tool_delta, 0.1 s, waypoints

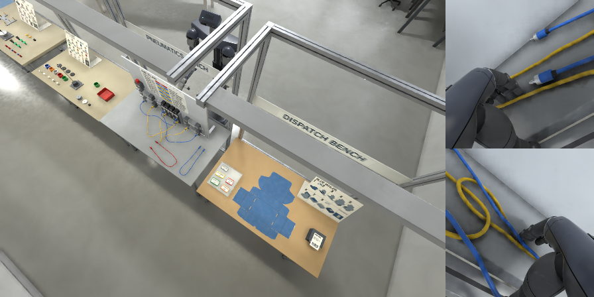R -456 1759 1385, -12 98 -18, -55 -21 -81, 96, tips 16 -13 123, 21 99 126, 4 107 125, -12 106 122, -28 104 102. L -207 1757 1198, -10 98 -14, 56 17 81, 74, tips 15 -2 125, 21 -91 126, 4 -92 125, -12 -92 122, -28 -93 108. Base. Camera 2604, 3 91 41, 100 -4 0

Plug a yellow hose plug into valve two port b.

R500498503503500500500t500500500i500498500m500500500r500500500l500500500 L499500501499500500500t500500500i500500500m499502500r500500500l500500500 B500500500
